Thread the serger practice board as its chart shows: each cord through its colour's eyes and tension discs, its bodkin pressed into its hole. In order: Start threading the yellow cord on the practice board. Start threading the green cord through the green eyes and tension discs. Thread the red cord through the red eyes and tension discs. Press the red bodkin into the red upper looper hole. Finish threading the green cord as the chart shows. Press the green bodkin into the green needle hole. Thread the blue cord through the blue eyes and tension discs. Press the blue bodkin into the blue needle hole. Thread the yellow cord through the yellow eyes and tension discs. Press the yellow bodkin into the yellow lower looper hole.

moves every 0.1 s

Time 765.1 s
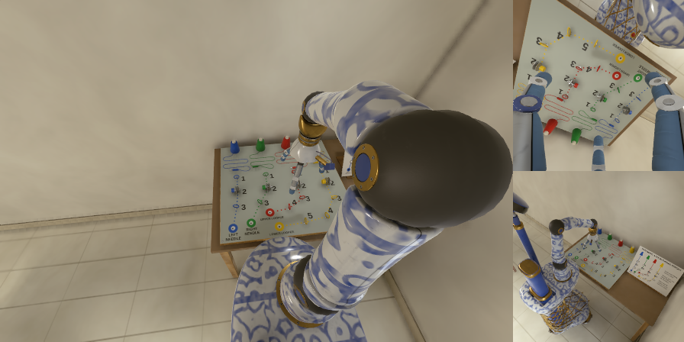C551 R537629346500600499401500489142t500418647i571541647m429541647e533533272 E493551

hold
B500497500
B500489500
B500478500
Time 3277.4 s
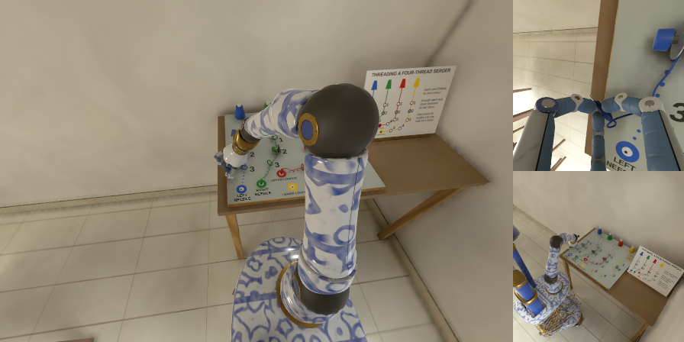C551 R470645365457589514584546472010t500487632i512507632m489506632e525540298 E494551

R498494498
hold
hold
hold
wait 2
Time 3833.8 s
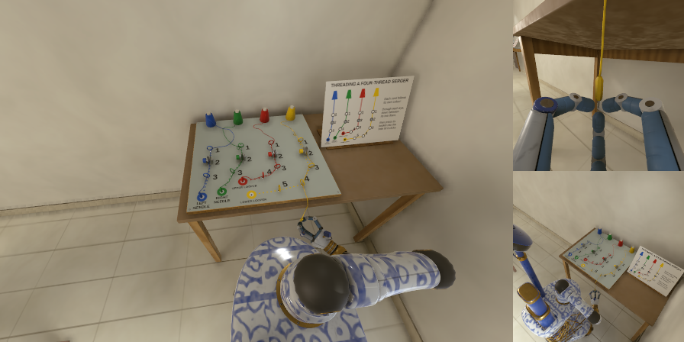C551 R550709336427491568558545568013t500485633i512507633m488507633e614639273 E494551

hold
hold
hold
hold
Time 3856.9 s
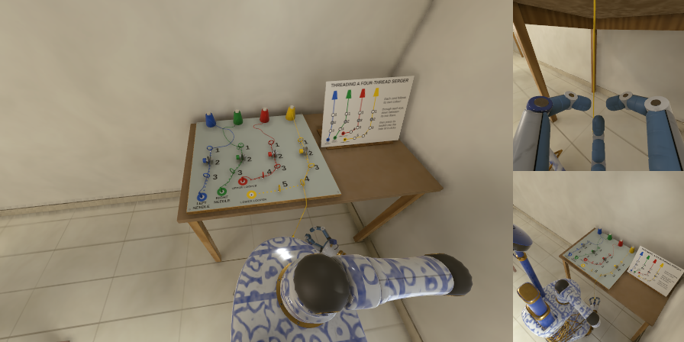C551 R560723327431517571569547555025t500480632i517510633m482510633e616633269 E494551

R500528498491502493500
R499530498491502493500
R498531498492502493500
R497531498492502493500
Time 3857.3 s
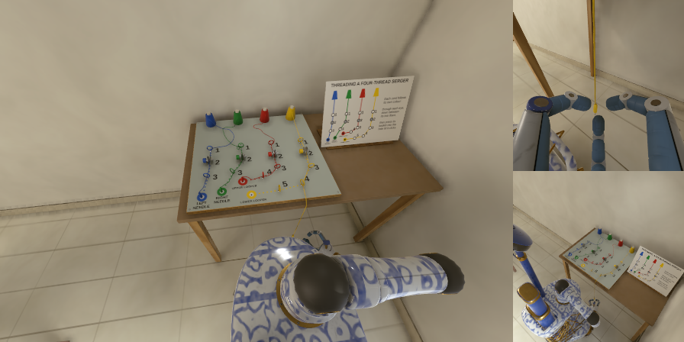C551 R560736326436532569575547548025t500480632i517510633m482510633e615637270 E494551

R496530501492502494500
R495528503493502494500
R494525505495501496500
R495521505497501498500
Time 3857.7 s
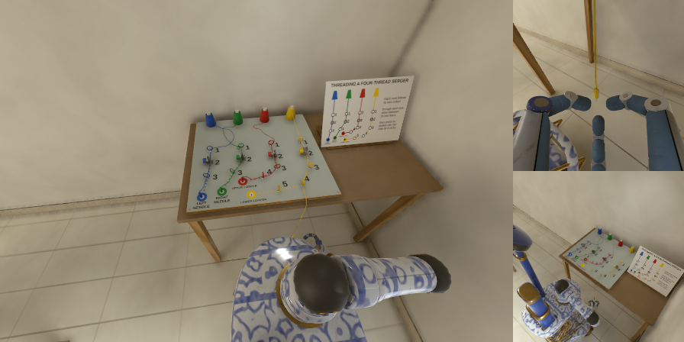C551 R558749327440543567579545542025t500480632i517510633m482510633e613644272 E494551

R495516505
R496512504499500499500
R498507503499500499500
hold
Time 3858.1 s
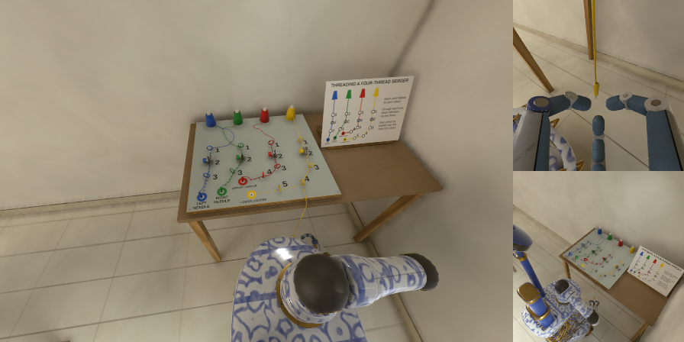C551 R556755328441545567580545541025t500480632i517510633m482510633e611648273 E494551

hold
hold
hold
hold
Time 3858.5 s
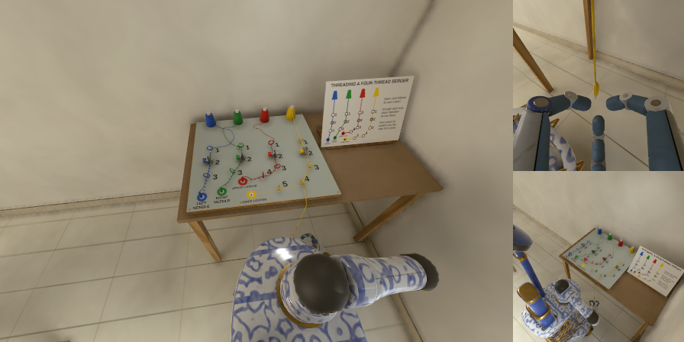C551 R556755328441545567580545540025t500480632i517510633m482510633e611648273 E494551

hold
hold
hold
hold
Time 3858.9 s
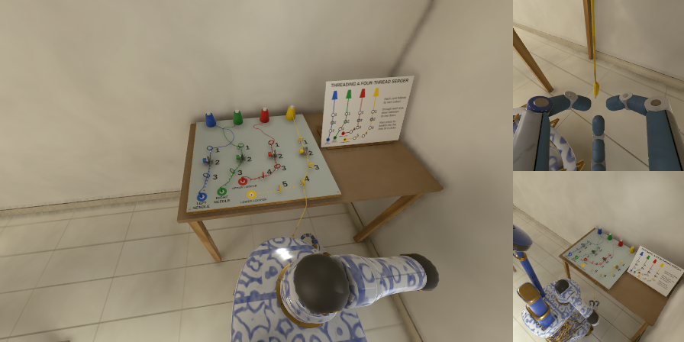C551 R556755328441545567580545540025t500480632i517510633m482510633e611648273 E494551

R497501501
R494502503
R493503505
R493503506
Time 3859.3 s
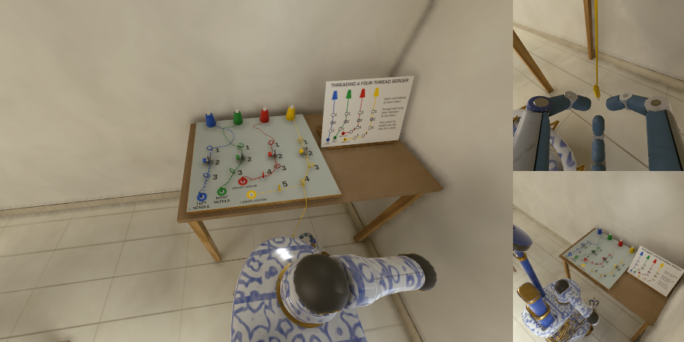C551 R554756330441545567580545540025t500480632i517510633m482510633e610650274 E494551

R492504506
R492504506
R493504507
R494504507
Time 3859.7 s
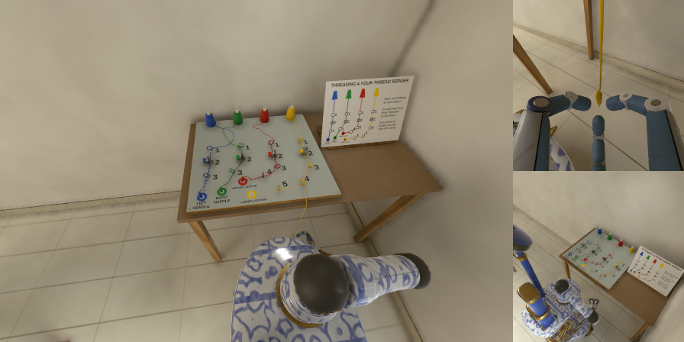C551 R551757333441545567580545540025t500480632i517510633m482510633e609652275 E494551

R495504506
R495504505
R496503504
R497502503
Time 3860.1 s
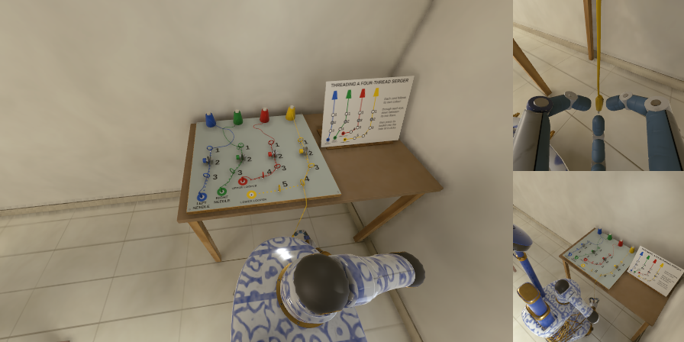C551 R549759335441545567580545541025t500480632i517510633m482510633e608654276 E494551

hold
hold
Rt500503501i498498500m503499500
Rt500505501i496497500m505497500
